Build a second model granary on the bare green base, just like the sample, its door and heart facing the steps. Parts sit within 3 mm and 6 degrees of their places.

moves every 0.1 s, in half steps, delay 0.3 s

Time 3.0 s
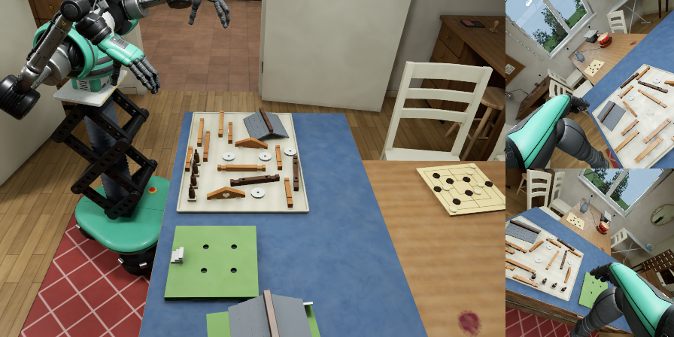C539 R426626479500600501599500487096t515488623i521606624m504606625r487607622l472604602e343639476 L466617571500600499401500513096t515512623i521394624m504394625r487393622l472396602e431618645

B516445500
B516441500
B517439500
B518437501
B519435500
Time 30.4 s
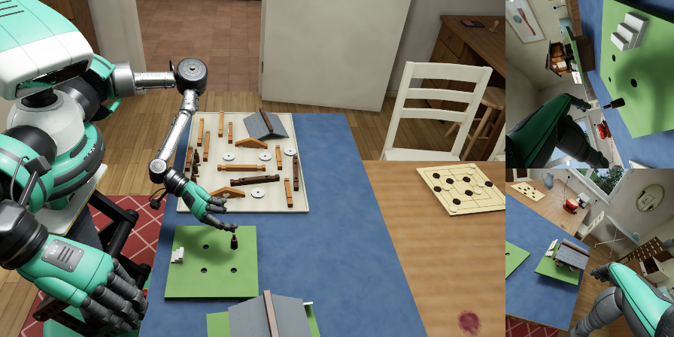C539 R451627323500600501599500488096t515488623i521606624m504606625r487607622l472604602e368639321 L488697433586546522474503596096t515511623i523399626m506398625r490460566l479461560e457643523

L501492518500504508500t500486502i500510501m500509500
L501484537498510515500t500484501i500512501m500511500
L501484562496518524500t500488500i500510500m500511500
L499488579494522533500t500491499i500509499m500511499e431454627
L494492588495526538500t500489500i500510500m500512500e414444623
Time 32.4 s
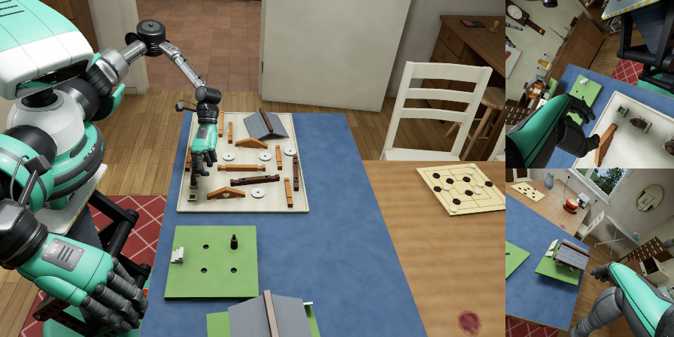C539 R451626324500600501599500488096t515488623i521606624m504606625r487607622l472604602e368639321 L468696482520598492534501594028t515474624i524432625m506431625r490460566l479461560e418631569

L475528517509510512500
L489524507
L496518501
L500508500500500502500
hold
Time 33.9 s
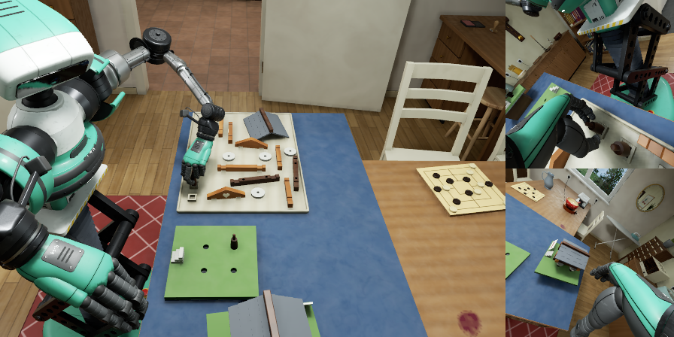C539 R451626323500600501599500488096t515488623i521606624m504606625r487607622l472604602e368639321 L458714490500600500547500588029t515475624i523432625m506432625r490460566l478461560e421637568

Lt500497500i500505500m500505500
Lt500497500i500505500m500505500
L500500500t500497500i500506500m500505500
Lt500501500i500500499m500505500
Li500500499m500505500
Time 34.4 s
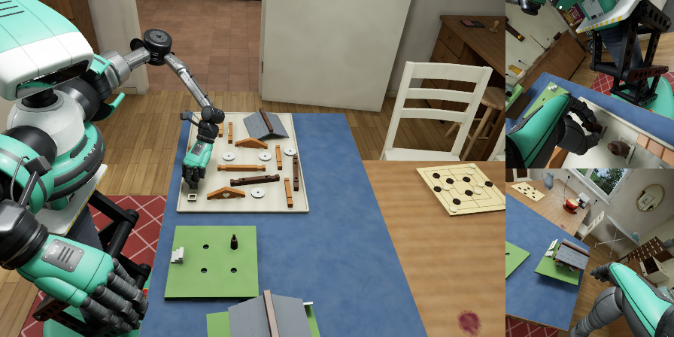C539 R451627323500600501599500488096t515488623i521606624m504606625r487607622l472604602e368639321 L458715490501600500547500588016t515470624i524439626m506440625r490460566l478461560e421638568

L500488502m500503500
L500474500t500492498i500506499m500501499r500500499l500500499
L500474500t501488498i499508499m500502498r500500497l501500497
L500484500t501491498i499507499m500501498
L500492500r500500497
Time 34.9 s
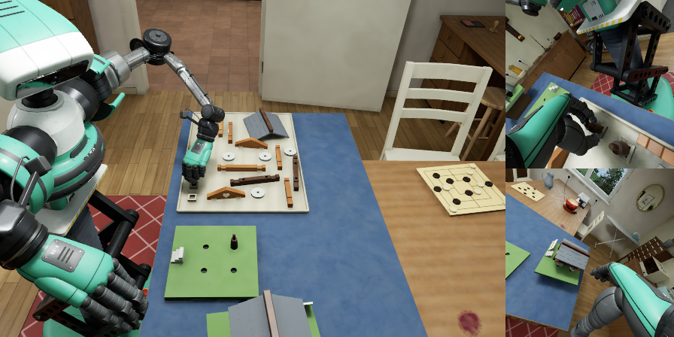C539 R451627323500600501599500488096t515488623i521606624m504606625r487607622l472604602e368639321 L458712490501600500547500588013t515471624i524440625m506446625r490460566l478461560e420638569

Lt502492498i498509497m500501499r500500497l501500497
Lt502490497m500502499
Lt502489497i498510496r500500497
L501500498r500500497l500500498
L505486488i498510497m500502500l500500498
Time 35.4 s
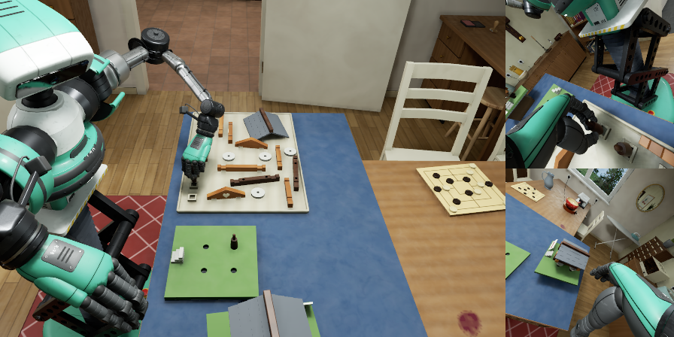C539 R451627323500600501599500488096t515488623i521606624m504606625r487607622l472604602e368639321 L458710490501600500547500588010t514468624i524441626m506446624r490460562l479461556e419637569

L512470472500500502500t503489497i498510497r500499497l500499498
L525464442
L540466414503500503500e577468447
L548474395503500503500r499499499l500499499e592466425
L552480386503500503500t503487496i497512496e591470411
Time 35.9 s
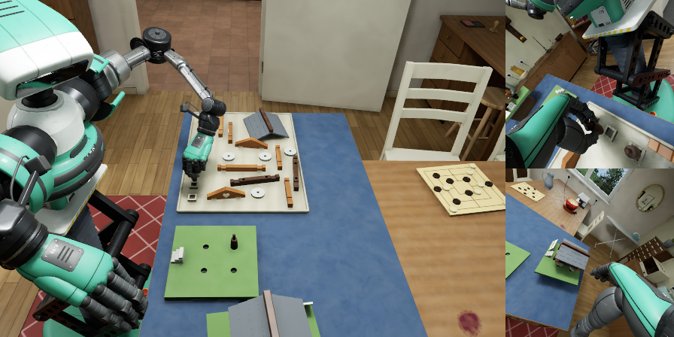C539 R451626324500600501599500488096t515488623i521606624m504606625r487607622l472604602e368639321 L460704484500600500547500588009t515468624i525441626m506447624r490459558l479460553e425635566

L551486384t503485496m500502499r500499499l500499499e583480403
L551490384500500502500t504484495i497513495m500503499r500499499l500499499e573492399
L551498384500500502500e564498393
L551504384503498503500i497514495r500499499e555506385
L555500383e544504380
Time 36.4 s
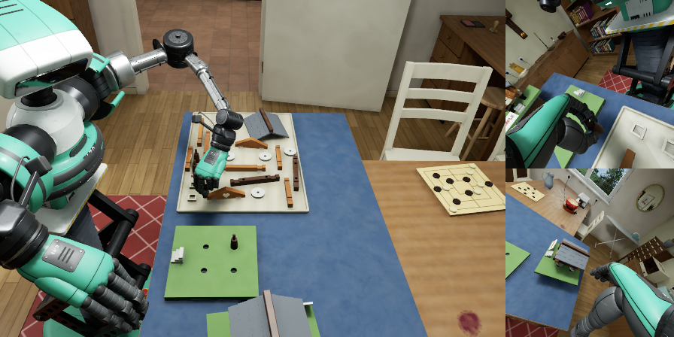C539 R451626323500600501599500488096t515488623i521606624m504606625r487607622l472604602e368639321 L472699458497600503548499588009t515467624i524441626m506447624r490458557l478459552e444630547

L551508384500500502500e534516374
L551512384500500502500e522532368
L550520388502500501500e509550364
L546526404e496546369
L538532420500500500500e481546375
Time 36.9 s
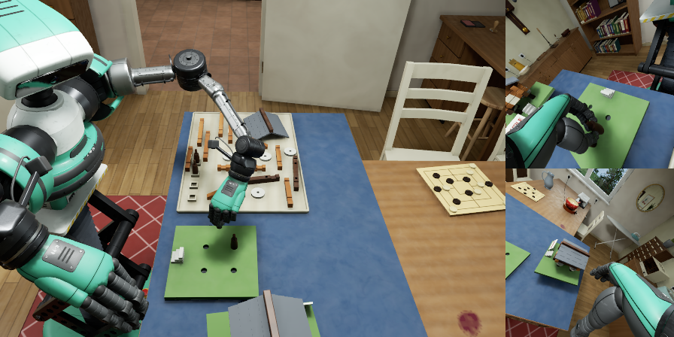C539 R451627323500600501599500488096t515488623i521606624m504606625r487607622l472604602e368639321 L486700424492600505548499588008t515467624i524440626m506448624r490457556l478458551e459635508

L530534441500500500500e468544389
L517544463e467542409
L508544483i497515494m500501499e475530442
L505534497e485516473
L505520503t502487496i498514495m500499500e496504491
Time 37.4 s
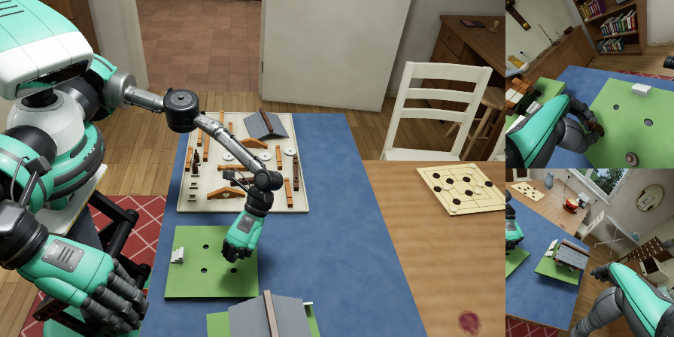C539 R451627323500600501599500488096t515488623i521606624m504606625r487607622l472604602e368639321 L494706405490599506548499588008t515467624i524440626m506448624r490457556l478458551e455646481

Lt502490497i498513495m500498501
L502504500
hold
Lt503489497m500501500
hold
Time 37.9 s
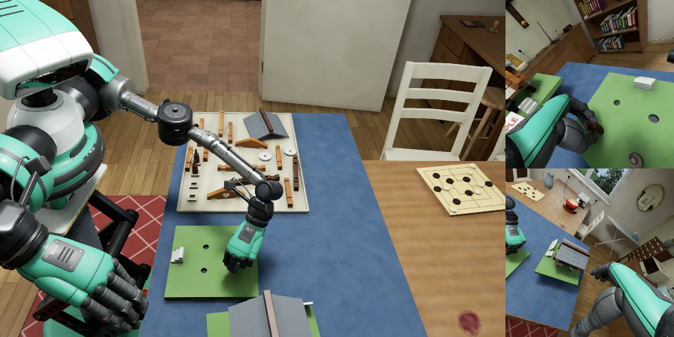C539 R451627324500600501599500488096t515488623i521606624m504606625r487607622l472604602e368639321 L495711404491599506548499588009t515467624i525441626m506447624r490457556l478458551e451651472

L500504502498498499500t504488497
L500508500496498499500t504487496
L502510500496500499500
L500514500t504486496i497513495
L500514500
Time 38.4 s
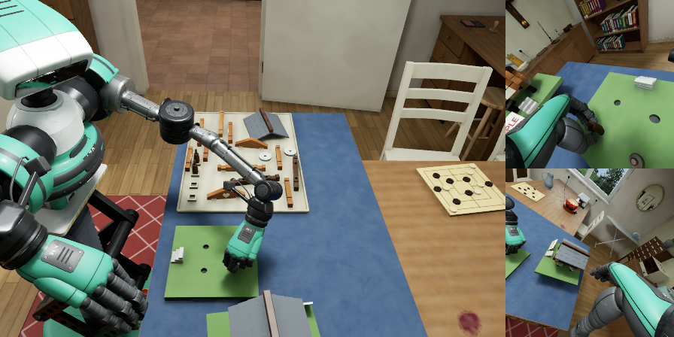C539 R451627323500600501599500488096t515488623i521606624m504606625r487607622l472604602e368639321 L495712404492600505547499588009t515468624i524441626m506447624r490457556l478458551e452651474

L500514500
L500514500t504486496
L500510500t504485496i497514495
hold
L502504500t504484495i497515494m500502499
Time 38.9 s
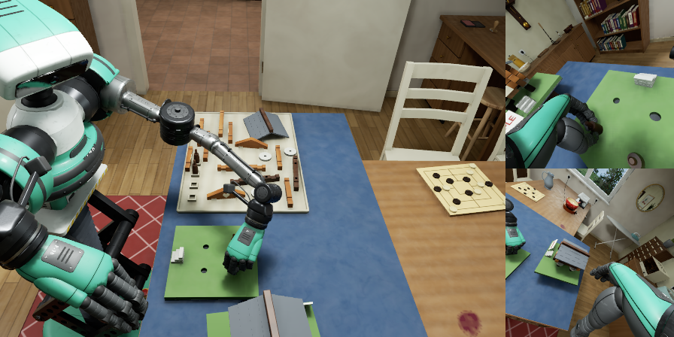C539 R451627323500600501599500488096t515488623i521606624m504606625r487607622l472604602e368639321 L495715404492600504547500588009t515468624i524441626m506447624r490457556l478458551e452652475

hold
hold
L500504500
hold
hold
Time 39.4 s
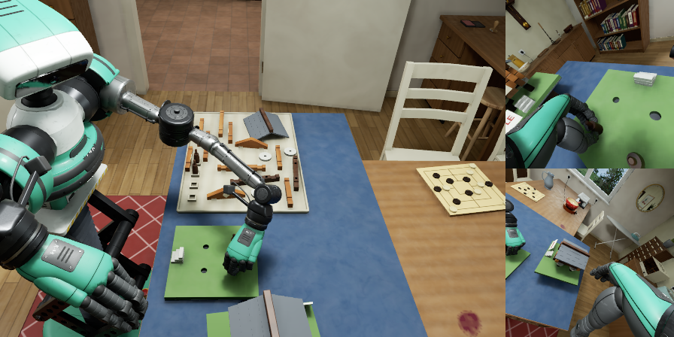C539 R451627323500600501599500488096t515488623i521606624m504606625r487607622l472604602e368639321 L495715404492600504547500588008t515467624i525441626m506448624r490457556l478458551e452653474

Lt502492498i498508497m500501500
L500506500t500501500i500501500m500501500
Li500499500m500499500
L502504500t500501500i500498500m500498500
L502502500t500501500i500498500m500496500
L500498500t500503500i500497500m500496500
L500482500t501509500i499491499m500487501r500500503l500501503
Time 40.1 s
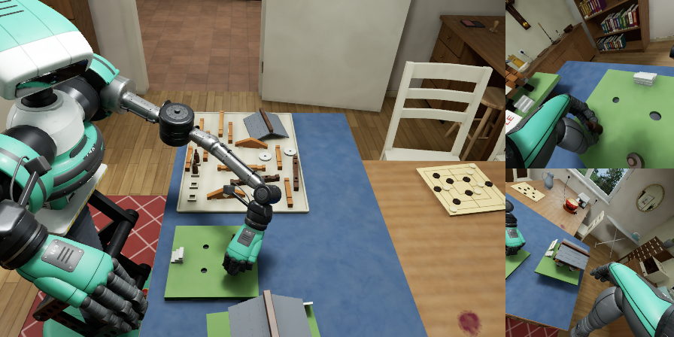C539 R451627323500600501599500488096t515488623i521606624m504606625r487607622l472604602e368639321 L495716404492600504547500588011t515469624i525440626m506448624r490457556l478458551e452653474

L500462502t501507500i499493499m500488501r500501504
L498432509t500503500m500490501r500502507l501502506
L493410522t500499500i499499500
L482416550r500500504l500500503
L470438578500500498500m500499500r500500502l500500502
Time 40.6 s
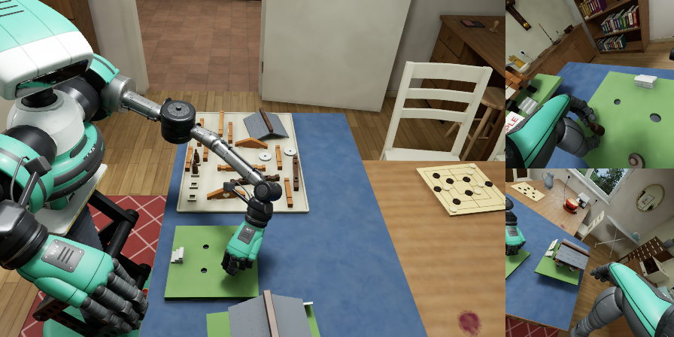C539 R451627323500600501599500488096t515488623i521606624m504606625r487607622l472604602e368639321 L495710404492600504547500588029t515477624i524432625m506435625r490458559l478459554e455649479

L462458602r500500502l500500502
L454470619498500500500
L450484628498500500500r500500502e478484650
L449492631498500499500e464486641
L449500631e449492633
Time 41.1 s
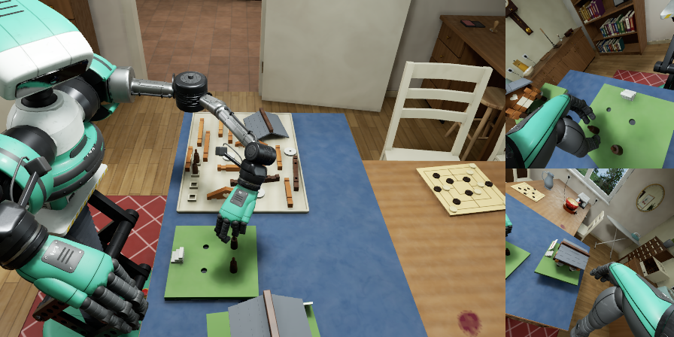C539 R451627323500600501599500488096t515488623i521606624m504606625r487607622l472604602e368639321 L488692422495600503547500588029t515475624i524431625m506432625r490459565l479460559e459641513

L449506631500500500500e436498623
L449514633500500500500e424500616
L449516633500500500500e415502606
L449520631500500500500e407502596
L449524631500502500500e398506586
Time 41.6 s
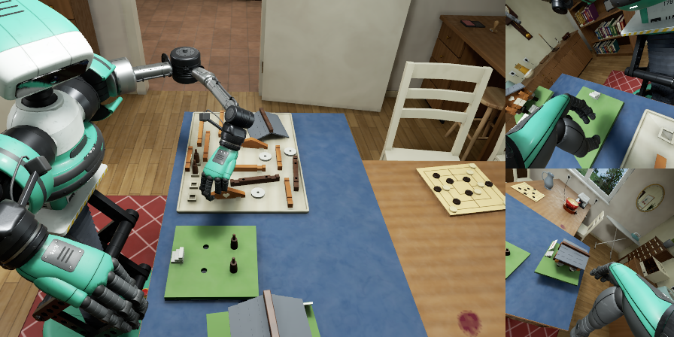C539 R451627323500600501599500488096t515488623i521606624m504606625r487607622l472604602e368639321 L475690456497600501547500588029t515475624i524431625m506432625r490459566l479460559e444640548

L450528626500502500500e395504572
L452532619500500498500e395500558
L458534603
L469534580
L482534552
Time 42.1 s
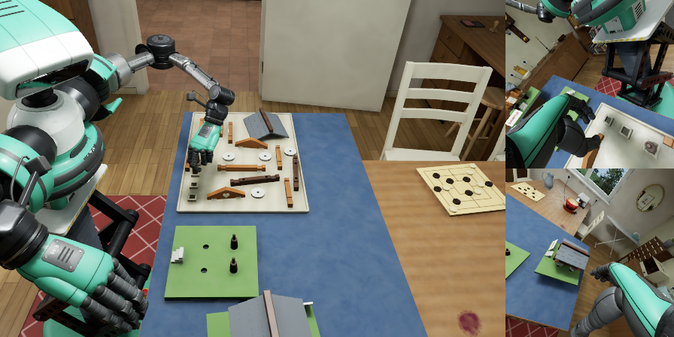C539 R451626324500600501599500488096t515488623i521606624m504606625r487607622l472604602e368639321 L464694487500600500547500588029t515475624i524431625m506432625r490459566l479460559e423641567

L494530524
L500520506
L500510500
hold
hold
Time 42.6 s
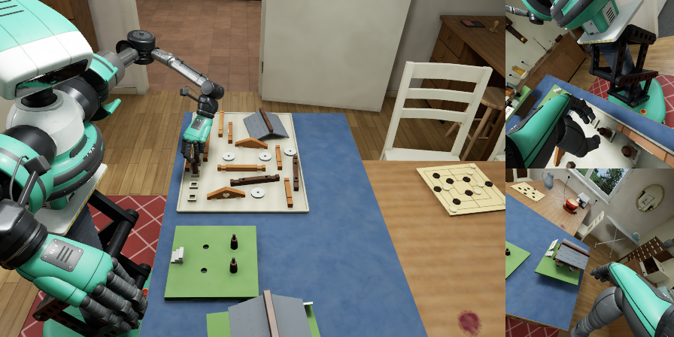C539 R451626324500600501599500488096t515488623i521606624m504606625r487607622l472604602e368639321 L457702504500600500547500588029t515475624i524431625m506432625r490459566l479460559e407641574

L500518502500502498500
L500534502
L498544500
L498546500
L500540500
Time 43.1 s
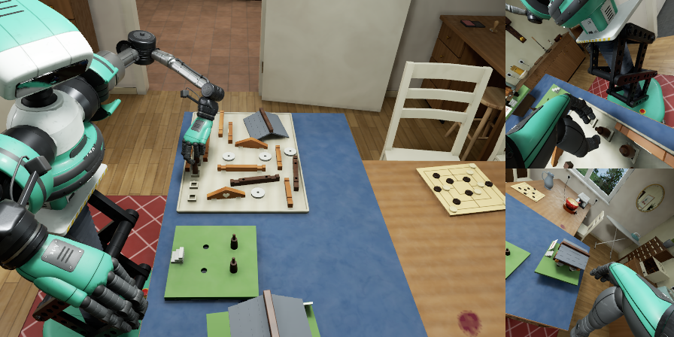C539 R451627323500600501599500488096t515488623i521606624m504606625r487607622l472604602e368639321 L457705505501600500548500588029t515475624i524431625m506432625r490459566l479460559e407642574

L500530500t500497500i500503500m500503500
L500518500t500495500i500505500m500505500
L500510500t500495500i500505500m500505500
L500506500t500495500i500505500m500505500
Lt500496500i500505500m500505500
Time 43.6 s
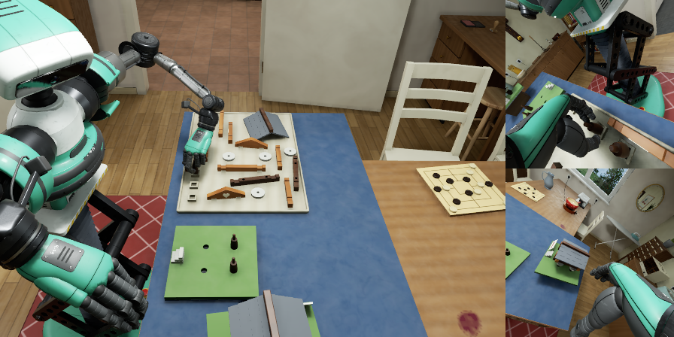C539 R451627323500600501599500488096t515488623i521606624m504606625r487607622l472604602e368639321 L457715505500600500548500588026t515474624i524433625m506433625r490459566l479460559e409643573

Lt500496500i500505500m500505500
L500500500t500498500i500506500m500505500
L500502500t500497499i500502499m500501499
L500500500t501490497i499504498m500503498r500500498l500500499
L500488500t502483494i498506497m500505496r500500497l500500497
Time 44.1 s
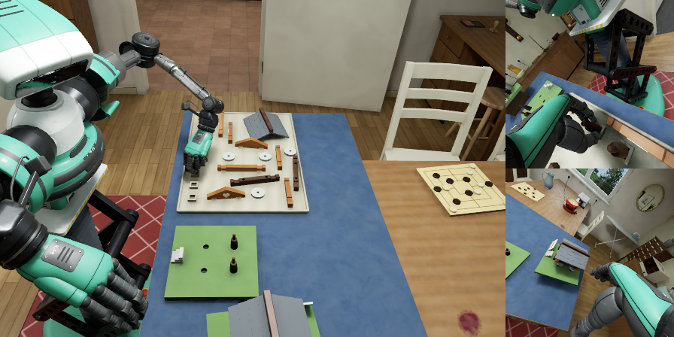C539 R451627323500600501599500488096t515488623i521606624m504606625r487607622l472604602e368639321 L457715505501600500548500588014t515469625i524439626m506440626r490459566l479460559e409643573

L500474500t502482494i498508497m499507497l501500497
L500474500m499508497r500500497
L500482500t501484495i499509497r500500497l501499498
Ll500500498
Lr500500497l500500498
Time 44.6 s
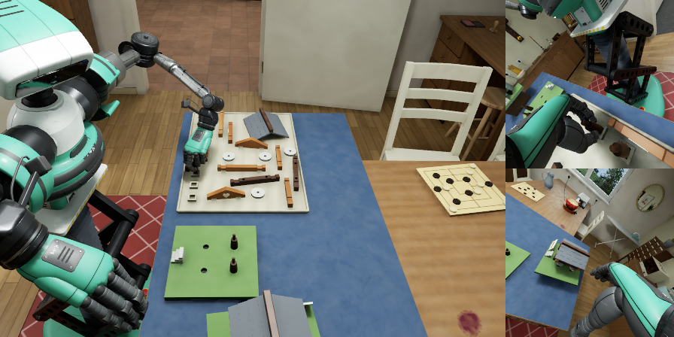C539 R451627323500600501599500488096t515488623i521606624m504606625r487607622l472604602e368639321 L457712505501600500548499588011t515466624i524440625m506440625r490459563l479460556e408643574

Ll500500498
L500502500r499500497l500499498
L501500496
L503492481
L508482459r500499498l500499498
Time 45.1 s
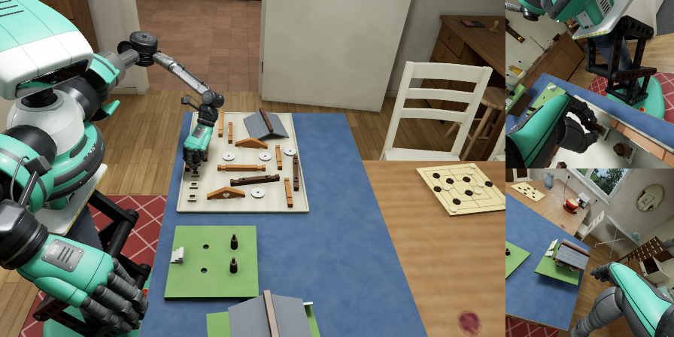C539 R451627323500600501599500488096t515488623i521606624m504606625r487607622l472604602e368639321 L457710505501600500548500588011t515466624i524440625m506441625r491459559l479460553e408643574

L514480426498500500500
L518482400e571500470
L522488383e586498458
L524492376r500498499e595498443
L523496372
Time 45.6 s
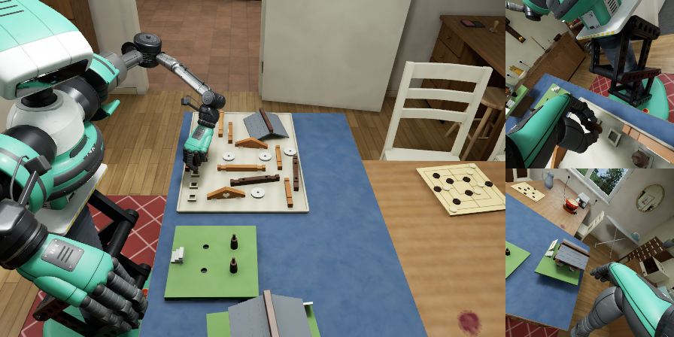C539 R451626324500600501599500488096t515488623i521606624m504606625r487607622l472604602e368639321 L458707496501600500548500588011t515466624i524440625m506441625r490459557l478459551e414643572

L523496372
L523500372498500499500
L523502372e574502409
L523504372e566498403
L523504372496498499500e558502395
